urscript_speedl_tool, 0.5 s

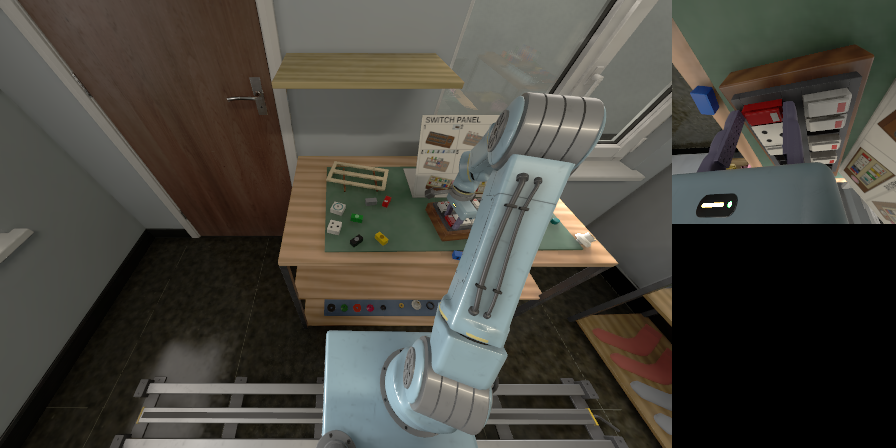R 383 562 511, 0 100 -1, -13 1 99, 47. Base. Camera 636, 0 77 64, 100 0 0

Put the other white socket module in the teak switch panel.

speedl(in_tool([-0.001, 0.004, -0.016, 0.00, 0.00, 0.00]), a=5)
rq_move(88)
set_base([0.000, 0.000, 0.000])
